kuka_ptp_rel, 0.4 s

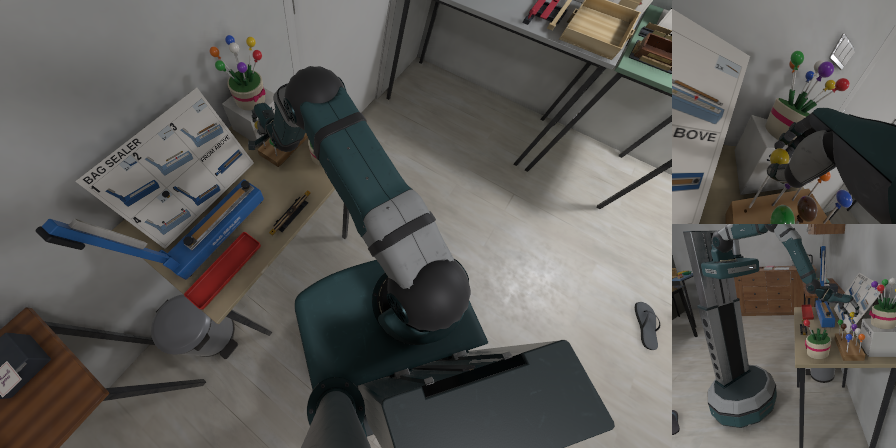R joints -14 70 82 -36 17, 763 207 155, 41 29 -86, 90 -1 43, 22, tips 15 29 124, 23 67 127, 3 67 127. Torso joints 809. Camera -1 157 938, 40 -11 -91, -27 -96 0

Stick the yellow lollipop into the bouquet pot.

PTP_REL {A1 3.94, A2 -11.92, A3 6.00, A4 10.89, A5 4.78}
GRIP(7.8)
